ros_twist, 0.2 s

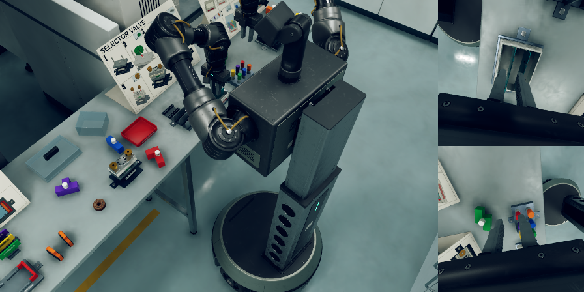R 471 -295 167, 0 1 -100, -99 -13 0, 27. L 408 -46 70, 0 0 -100, 99 13 0, 18. Base. Camera -418 762 1251, 42 -42 -80, -71 -71 0

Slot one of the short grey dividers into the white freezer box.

right_twist: {linear: {x: 0.000, y: 0.000, z: 0.000}, angular: {x: 0.00, y: 0.00, z: 0.00}}
right_gripper: {position: 0.027}
left_twist: {linear: {x: 0.049, y: 0.180, z: 0.055}, angular: {x: 0.00, y: 0.00, z: 0.00}}
left_gripper: {position: 0.018}
cmd_vel: {linear: {x: 0.000, y: 0.000}, angular: {z: 0.00}}
